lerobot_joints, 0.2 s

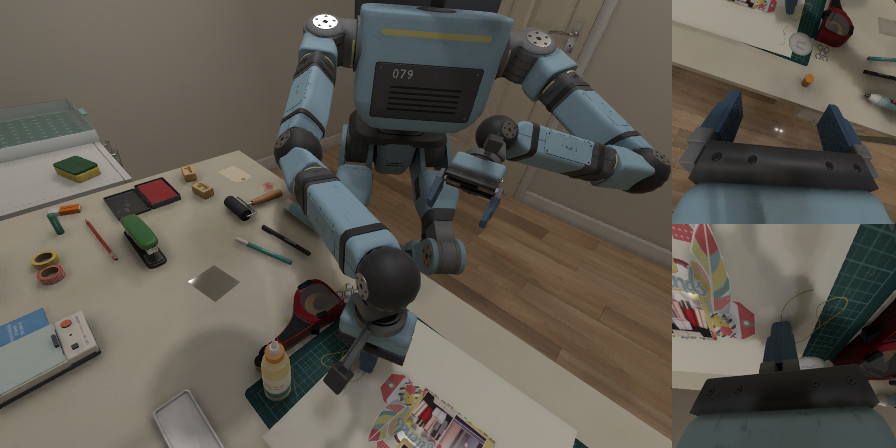R joints 68 6 -48 41 46 -96 -134, 815 -168 23, 0 0 -100, -37 -93 0, 0. L joints 64 28 -74 118 31 -69 -127, 564 1 136, 65 -45 -61, -57 -82 0, 94. Torso joints 150. Camera 1094 -244 493, -79 2 -61, -2 100 6
{"right_j1.pos": 67.8, "right_j2.pos": 6.3, "right_j3.pos": -48.1, "right_j4.pos": 41.0, "right_j5.pos": 46.0, "right_j6.pos": -95.8, "right_j7.pos": -134.4, "right_grip.pos": 0, "left_j1.pos": 64.4, "left_j2.pos": 28.1, "left_j3.pos": -73.7, "left_j4.pos": 117.9, "left_j5.pos": 31.3, "left_j6.pos": -69.2, "left_j7.pos": -127.4, "left_grip.pos": 100, "t1.pos": 150.4}

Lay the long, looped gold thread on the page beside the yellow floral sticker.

{"right_j1.pos": 68.4, "right_j2.pos": 6.5, "right_j3.pos": -47.8, "right_j4.pos": 41.5, "right_j5.pos": 46.2, "right_j6.pos": -96.7, "right_j7.pos": -134.2, "right_grip.pos": 3, "left_j1.pos": 64.4, "left_j2.pos": 28.1, "left_j3.pos": -73.8, "left_j4.pos": 117.8, "left_j5.pos": 31.3, "left_j6.pos": -69.2, "left_j7.pos": -127.4, "left_grip.pos": 100, "t1.pos": 150.5}
